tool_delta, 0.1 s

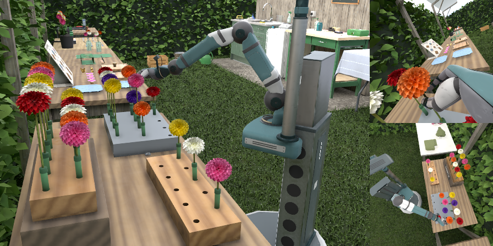R -264 407 1760, -84 41 -35, -36 5 93, 11, tips 15 28 124, 15 66 126, 7 43 74. Base. Camera 581, 0 34 94, 100 -1 0

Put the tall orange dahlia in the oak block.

R501500503500500500500t500500500i500500500m500500500 B500500500
